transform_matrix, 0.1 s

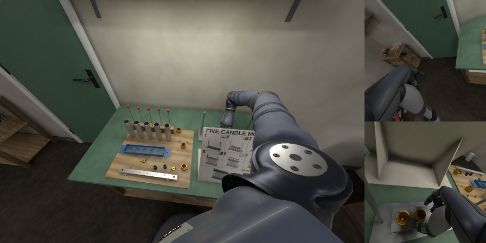R 350 -590 57, -24 -11 -97, -37 93 -1, 27, tips 15 18 124, 15 78 125, 6 43 74, -10 39 64, -22 40 57. L 391 469 462, 0 0 -100, -100 0 0, 72, tips 15 12 123, 16 -105 124, 6 -43 74, -10 -40 66, -22 -39 60. Base. Head -35 47. Camera 117 -46 690, 56 -39 -73, -57 -82 0
right matrix: -0.898 -0.372 -0.237 0.350 -0.356 0.928 -0.107 -0.590 0.260 -0.011 -0.966 0.057; gripper: 0.027; thumb: 0.015 0.018 0.124; index: 0.015 0.078 0.125; middle: 0.006 0.043 0.074; ring: -0.010 0.039 0.064; little: -0.022 0.040 0.057
left matrix: 0.000 -1.000 -0.001 0.391 -1.000 0.000 0.000 0.469 0.000 0.001 -1.000 0.462; gripper: 0.072; thumb: 0.015 0.012 0.123; index: 0.016 -0.105 0.124; middle: 0.006 -0.043 0.074; ring: -0.010 -0.040 0.066; little: -0.022 -0.039 0.060
base: 0.000 0.000 0.000
head: -0.609 0.820

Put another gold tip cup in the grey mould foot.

right matrix: -0.932 -0.297 -0.208 0.348 -0.283 0.954 -0.095 -0.583 0.226 -0.030 -0.974 0.106; gripper: 0.026; thumb: 0.015 0.019 0.124; index: 0.015 0.075 0.125; middle: 0.007 0.043 0.074; ring: -0.010 0.040 0.065; little: -0.022 0.040 0.058
left matrix: 0.000 -1.000 0.000 0.390 -1.000 0.000 -0.001 0.470 0.001 0.000 -1.000 0.463; index: 0.016 -0.106 0.124
